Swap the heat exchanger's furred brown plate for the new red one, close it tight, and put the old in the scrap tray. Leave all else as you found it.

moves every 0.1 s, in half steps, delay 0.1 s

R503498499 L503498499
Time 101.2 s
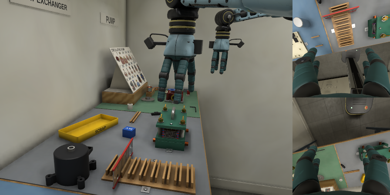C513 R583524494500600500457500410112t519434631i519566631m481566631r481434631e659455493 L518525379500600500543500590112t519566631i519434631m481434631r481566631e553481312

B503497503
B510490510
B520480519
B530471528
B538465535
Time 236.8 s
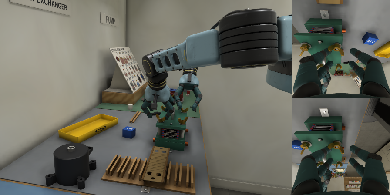C513 R544559464489587451598501479042t518470631i519528631m481528631r481472631e606507544 L511559439510587549402500521044t519528631i519468631m481472631r481528631e542495347

R503502506523480499500t501502500 L500502491478480499500i500503500
R496502500528474500500t501505500 L508502498473474499500i500505500
R492502498529472502500 L511500501472472500500i500506499
R492502498529472502500t500505499 L512500502470472499500i500506499
R493502496529474502500t500502499 L515500502470474499500
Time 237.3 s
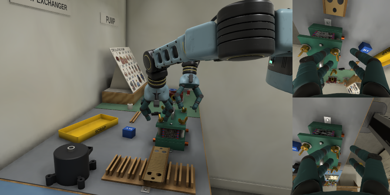C513 R545560467495593464600503494042t519470632i519528631m481528631r481472631e601506542 L510560437505593536400503505044t519528631i519468632m481472631r481528631e542491350

R493502496530474501500 L513502501470474499500i500502500
R491502495530472501500 L512502500470472499500
R491502495529472502500t500499500 L512502500471472498500
R491502495530472503500 L511502501473472499500
R493502496530472503500 L512502502470472499500
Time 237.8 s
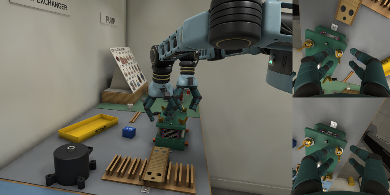C513 R543561467500599484599503516040t519472631i519528631m481528631r481472631e590505535 L513561437500599515401503484040t519528631i519472631m481472631r481528631e540485360

R495500497524478502500e462484470 L511502501475478500500
R497500498515486502500 L509500500484486500500
hold
hold
hold
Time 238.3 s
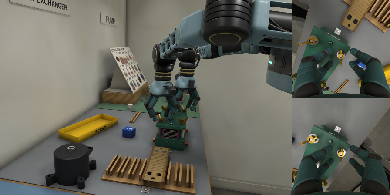C513 R541562467500600500595500531040t519472631i519528631m481528631r481472631e584503530 L514561437500600500405500469040t519528631i519472631m481472631r481528631e540483368

hold
hold
hold
R503498499 L504500497
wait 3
R503500499500504500500t500504500i500495500m500496500r500505500 L501498498500502500500t500496500i500505500m500504500r500495500
R503500499500508500500 L501498498500504500500
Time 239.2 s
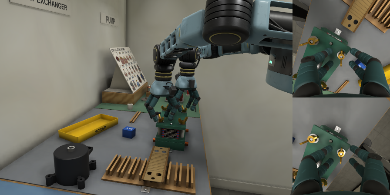C513 R541561467500600500595500531040t519472631i519528631m481528631r481472631e584503530 L514561437500600500405500469040t519528631i519472631m481472631r481528631e540483368

R501500498500510500500t500504500i500495500m500495500r500505500 L503498499500506500500t500496500i500505500m500505500r500495500
R501498498500510500500t500504500i500495500m500495500r500505500 L503500499500506500500t500496500i500505500m500504500r500495500
R501498498500508500500t500504500i500495500m500496500r500505500 Lt500496500i500505500m500504500r500495500
Rt500504500i500495500m500496500r500505500 Lt500496500i500505500m500504500r500495500
R503500499t500504500i500495500m500496500r500505500 Lt500496500i500505500m500504500r500495500
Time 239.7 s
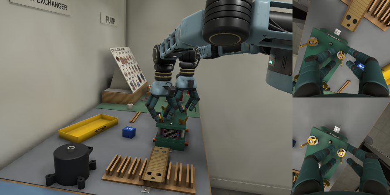C513 R541561467500600500597500524025t519479631i519520631m481521631r481480631e584503530 L514562437500600500404500473025t519521631i519480631m481478631r481520631e540484368

Rt500504500i500495500m500496500r500505500 Lt500496500i500505500m500504500r500495500
Rt500504500i500495500m500496500r500505500 Lt500496500i500505500m500504500r500495500
Rt500504500i500495500m500496500r500505500 Lt500496500i500505500m500504500r500495500
Rt500504500i500495500m500496500r500505500 Lt500496500i500505500m500504500r500495500
Rt500504500i500495500m500496500r500505500 Lt500496500i500505500m500504500r500495500
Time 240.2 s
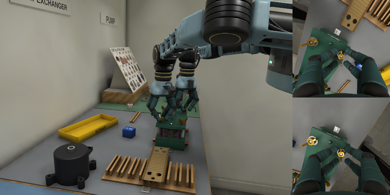C513 R541562467500600500597500524012t519485631i519513631m481516631r481487631e584503530 L514562437500600500404500473012t519515631i519487631m481484631r481513631e540484368

Rt500504500i500495500m500496500r500505500 Lt500496500i500505500m500504500r500495500
Rt500504500i500495500m500496500r500505500 Lt500496500i500505500m500504500r500495500
Rt500504500i500495500m500496500r500505500 Lt500496500i500503500m500504500r500495500
R503498499500504500500t500504501i500500499m500496501r500499500 L504498497500506500500t500496500i500500499m500504500r500500499
R503498499500526500500t499500500i500500499m500496500r500499499 L504498497500526500500t500496500i500500499m500504500r500500499
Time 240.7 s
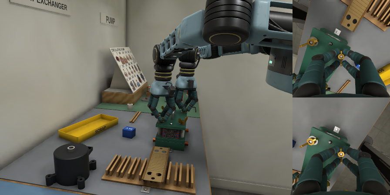C513 R541561467500600500597500524001t519490631i519508632m481510631r481491632e584503530 L514561437500600500404500473002t519509631i519491632m481490631r481509632e540484368

R503500499500552500500m500495500 L503498499500552500500t500501500m500504500
R504500497500576500500t500507497i500490496m500491496r500511496 L503498499500576500500m500504500
R502500497500592500500t500519491i500476487m500476486r500526487 L501500498500592500500t500495498i500509496m500506497r500490496
R501500498500598500500t500527484i500466476m500464474r500535475 L501500498500598500500t500484492i500525487m500520488r500474486
R501500498500598500500t500529482i500466474m500462470r500535473 L501500498500598500500t500476486i500537475m500531477r500462474
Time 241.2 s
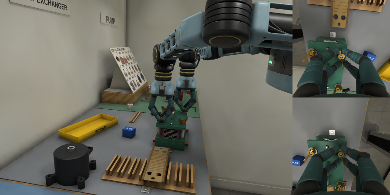C513 R541561467500600500597500476000t518490631i519505630m481509632r481495630e584504530 L514562437500600499402500520001t519506630i519489631m481495630r481511632e540485368

R501500498500594500500 L504498497500594500500t500477485i500540470m500534473r500460470
R501498498500590500500t501527483 L504498497500590500500m500533474
R501498498500584500500r500533474 L504498497500584500500t500479486m500532474
R502498497500578500500 L504498497501578498500
R502500497500570500500i500468475m500460469r500531476 L504498497501572498500
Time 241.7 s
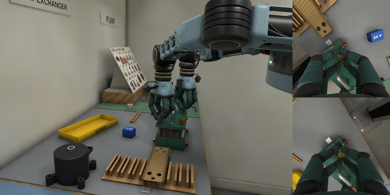C513 R541562467500600500561500421000t518490631i519503629m481511632r481498629e585506530 L514562437500600499437500577000t519503629i519490631m481497629r481511631e540486367

R501500498500564500500 L504498497502564501500
R501498498500550500500i500469477r500530477 L503498499502550501500
R501498498500536500500 L503498499500534500500m500530476
R501500498500526500500 L503498499500524500500
R501500498502522501500t502530482i500471478m500458468r500528478 L503498499500522500500t499481488r500458469
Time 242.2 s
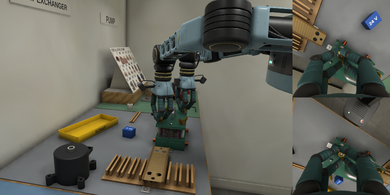C513 R541561467500600500529500404000t517488631i519502629m481513632r481499629e585508530 L514562437500600500469500595000t519502628i519489632m481498629r481512632e540487367

R501500498502522501500e497496498 L504498497500522500500
R501500498500522500500 L504498497500522500500
R501498498500496500500 L501498498500496500500
Rt502531482i499472478m499457467r499527479
hold
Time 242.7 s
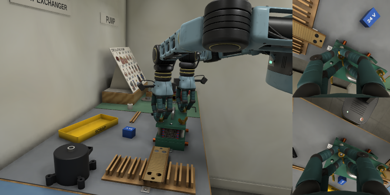C513 R541562467500600500524500403000t518488631i519502629m481512632r481498629e585507530 L514562437500600500473500596000t519502628i519489632m481498629r481512632e540488367

Ri499471477m499458468r499529478
hold
L503498499500510500500
L503498499502526501500
L503498499502540501500
L503498499502548501500t500482488i500542468r500458468
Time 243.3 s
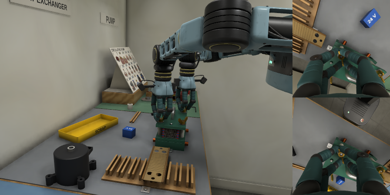C513 R541562467500600500526500403000t518489631i519502629m481512632r481498629e585507530 L514562437500600500476500597000t519502628i519488632m481498629r481512632e540488367

L503498499500546500500
L503498499500538500500t500483489m500528477
R503498499500500500500i499471477m499458467r499529478 L503498499500488500500
Ri499471477m499458467r499529478
Ri499471477m499458467r499529478
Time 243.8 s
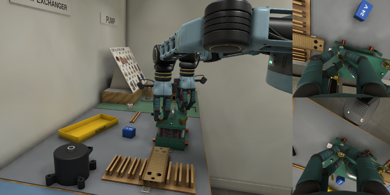C513 R541562467500600500526500404000t518489631i519502629m481512631r481498629e585507530 L514562437500600500496500600000t519502628i519488632m481499629r481512632e540488367

Ri499470477m499458467r499529478
Ri499470477m499458467r499529478
Rt501516493i499483490m499476487r499516491 Lt500490495i500524488m500517490r500476488
Rt500501500i500500499m500501500r500501500 Lt500501500i500501500m500499500r500499500
Rt500498500i500502500m500502500r500498500 Lt500502500i500498500m500498500r500502500
Rt500496500i500504500m500504500r500496500 L501498498t500504500i500496500m500496500r500504500
R501486498t500490499i500514500m500509499r500485500 L501482498t500512501i500491499m500488500r500509499
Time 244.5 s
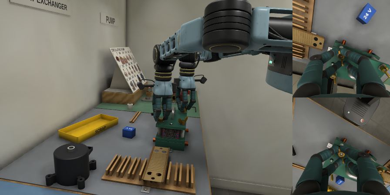C513 R541561467500600500527500404001t518487632i519505630m481514632r481496630e585507530 L514561437500600500488500599002t519505629i519487632m481495630r481513632e540488367

R501462498t501477498i500527500m500522498r500472500 L501450498t500525501i500478498m500474500r500522498
R502436501500498500500t501478499i500528500m500521499r500471500 L502434485500486500500t500531502i500470499m500466501r500530499
R504414505500492500500t500487500i500520501m500514500r500480500 L500442463500460500500t500529501i500475500m500470501r500525500
R503412515500478500500 L497464443500436500500
R504428530500458500500 L495484431500424500500t500509500m500490500
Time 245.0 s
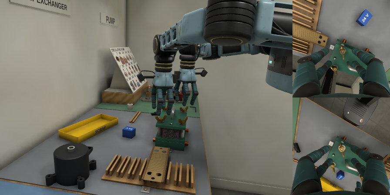C513 R541552468500600500528500404053t519463631i519533631m481535631r481467631e584503530 L514553435500600500480500598062t519538632i519459631m481463631r481540631e540484363

R502450545500444500500i500502500 L495498426500420500500
R503468552500436500500 L495504426500418500500
R504478555500432500500 L496506429500418500500e513494443
R504482555502432501500 L496508429498418499500e515492449
R502482554502432501500 L496522429499420497500
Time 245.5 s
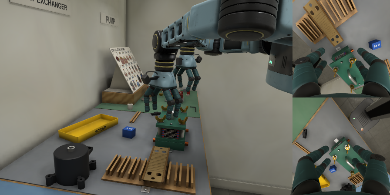C513 R541541477500600499563499423058t518463631i519537631m481537631r481464631e589498536 L513551419499600501427499569077t519546632i519453632m481454631r481546632e542482349

R502484554502432501500 L495544431499422497500
R502484554501432498500 L496574445500438500500
R502484554503432499500 L500602468500464500500
R502486545502444501500 L503596486
L502560497500496500500
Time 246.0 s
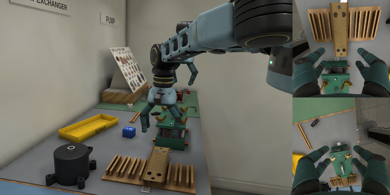C513 R541537489500600500594500465058t518463631i519537631m481537631r481464631e596497541 L511563406500600500403500524077t519546632i519453632m481454631r481547632e545485341

R503496511500486500500 L503524499
hold
hold
hold
L503520499
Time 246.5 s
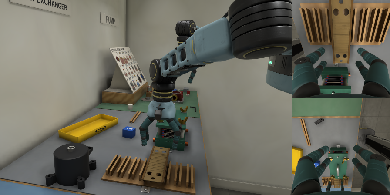C513 R542536493500600500598500479058t518463631i519537631m481537631r481464631e598496542 L512571406500600500402500522077t519546632i519453632m481454631r481547632e544489342

L502542501499498502500
L502550501
L502544501
L503532499
L504524497500500500500
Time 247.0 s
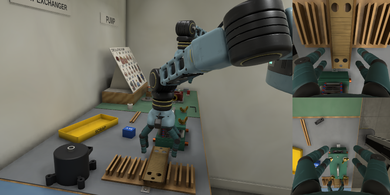C513 R541536493500600500598500479058t518463631i519537631m481537631r481464631e598496542 L511579406500600500402500521077t519546632i519453632m481454631r481547632e543492343

L504514497
hold
hold
hold
Lt500495500i500504500m500505500r500495500
Lt500489500i500511500m500511500r500489500
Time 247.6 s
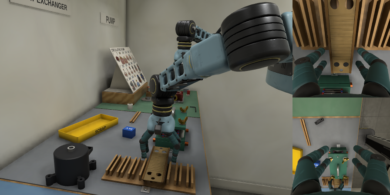C513 R541536493500600500598500479058t518463631i519537631m481537631r481464631e598496542 L512582406500600500402500521077t519546632i519453632m481454631r481547632e543494344

Lt500489500m500511500
Lt500490500i500511500m500511500r500489500
Lt500495500i500504500m500505500r500496500
Lt500501499i500500499m500500499r500500499
Lt500495499i500508499m500508499r500493499
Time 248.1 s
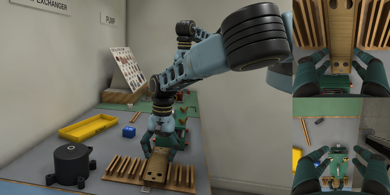C513 R541536493500600500598500479058t518463631i519537631m481537631r481464631e598496542 L512582406500600500402500521055t519535632i519463632m481464631r481536632e543494344

Lt500489498i500516497m500516497r500484497
Lt500485498i500522496m500522496r500478496
hold
Lr500480496
L503494499
L503488499
L500476500
L500462500e499480497
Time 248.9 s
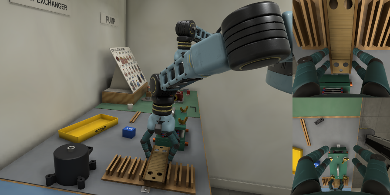C513 R541536493500600500598500479058t518463631i519537631m481537631r481464631e598496542 L512581406500600500402500521052t519533631i519465631m481465631r481534631e543494344

Re497498498 L502438501e502466492
L503414499
L503398499
L501392498
L503390499
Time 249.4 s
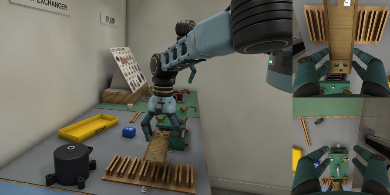C513 R541536493500600500598500479058t518463631i519537631m481537631r481464631e598496542 L512565406499600500402499521052t519533631i519465631m481465631r481534631e545487341

L503394499
L503426499
hold
hold
hold
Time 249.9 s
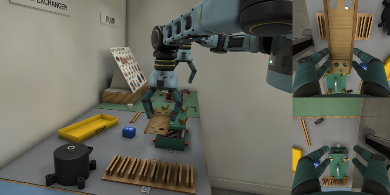C513 R542536493500600500598500479058t518463631i519537631m481537631r481464631e598496542 L512549406500600500402500521052t519533631i519465631m481465631r481534631e546480339

L501498498
hold
B505498494
L503498499 B515495483
B526491471
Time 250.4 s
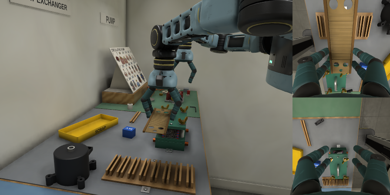C513 R542536494500600500598500478058t518463631i519537631m481537631r481464631e598496543 L511548408499600500403499522052t519533631i519465631m481465631r481534631e545480340

B535487462
B541483454
B545481448
B547481446
B547482447
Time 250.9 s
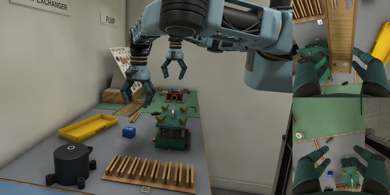C513 R535536522500600500593500462058t518463631i519537631m481537631r481464631e600496559 L491549442500600500408500538052t519533631i519465631m481465631r481534631e517480366

B544483450
B539484456
B531487464
B522492475
R507496492 B512496486
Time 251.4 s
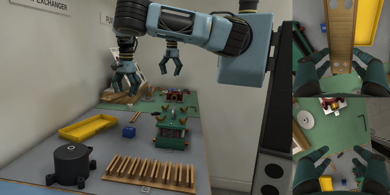C513 R535537551500600500585500447058t518463631i519537631m481537631r481464631e606496577 L478549480500600500415500553052t519533631i519465631m481465631r481534631e490480402

hold
hold
hold
hold
hold
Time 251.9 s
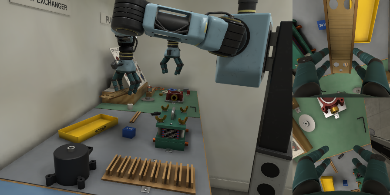C513 R537536552500600500584500446058t518463631i519537631m481537631r481464631e607496579 L478548481500600500416500554052t519533631i519465631m481465631r481534631e487480407

hold
hold
hold
hold
hold
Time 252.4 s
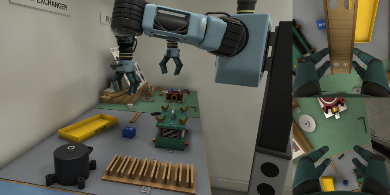C513 R536536553500600500584500446058t518463631i519537631m481537631r481464631e607496579 L478549482500600500416500554052t519533631i519465631m481465631r481534631e487480407

hold
L459504491
L418508482500498500500
L390512475
L384516474500496500500
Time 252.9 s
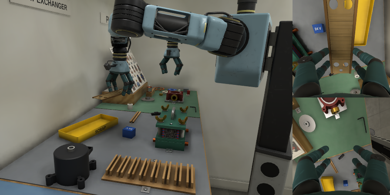C513 R536536553500600500584500446058t518463631i519537631m481537631r481464631e606496579 L469549481500600500416500554052t519533631i519465631m481465631r481534631e487481407

L388528474
L403542477
L434564486
L466578490
L490562497
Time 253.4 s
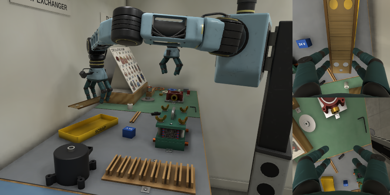C513 R536536553500600500584500446058t518463631i519537631m481537631r481464631e607496579 L448559476501600500415501552052t519533631i519465631m481465631r481534631e486487411

L499532497501498503500
hold
hold
hold
hold
